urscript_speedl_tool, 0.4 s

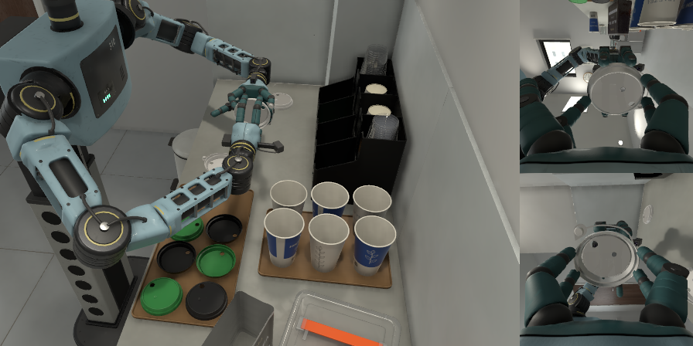R -21 621 904, 13 0 99, -2 100 0, 81, tips 19 -48 131, 19 49 131, -19 49 131, -19 -49 131. L -32 631 934, -14 0 -99, 99 0 -14, 112, tips 19 54 131, 19 -92 115, -19 -31 131, -19 62 130. Base. Camera 855, 0 67 74, 100 0 0

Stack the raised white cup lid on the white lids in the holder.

speedl(in_tool([0.000, 0.000, 0.000, 0.00, 0.00, 0.00]), a=5) # right
rq_move(58) # right
set_thumb([0.002, -0.022, -0.002]) # right
set_index([-0.003, 0.031, -0.001]) # right
set_middle([0.000, 0.034, -0.001]) # right
set_ring([-0.003, -0.033, -0.003]) # right
speedl(in_tool([-0.001, 0.000, 0.001, 0.00, 0.00, 0.00]), a=5) # left
rq_move(0) # left
set_thumb([-0.003, -0.004, 0.002]) # left
set_index([0.000, 0.000, 0.000]) # left
set_middle([0.000, 0.019, -0.004]) # left
set_ring([0.000, -0.014, 0.004]) # left
set_base([0.000, 0.000, 0.000])
